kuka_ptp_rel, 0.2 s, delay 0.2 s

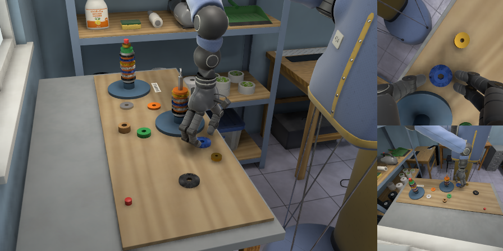R joints 110 20 -116 127 -64 3 151, 556 -10 37, 1 1 -100, 74 68 1, 60, tips 0 -42 168, 15 41 169, -15 41 169. Torso joints 625. Base. Camera 732 974 668, -11 -85 -51, -99 12 2

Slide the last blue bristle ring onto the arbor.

PTP_REL {A1 -0.58, A2 -0.53, A3 -0.94, A4 -0.42, A5 0.75, A6 -0.91, A7 -0.12}
GRIP(49.9)
SET_thumb({thumb_x 0.0, thumb_y 3.0, thumb_z -4.5})
SET_index({index_x 0.0, index_y -2.4, index_z -3.5})
SET_middle({middle_x 0.0, middle_y -2.5, middle_z -3.5})
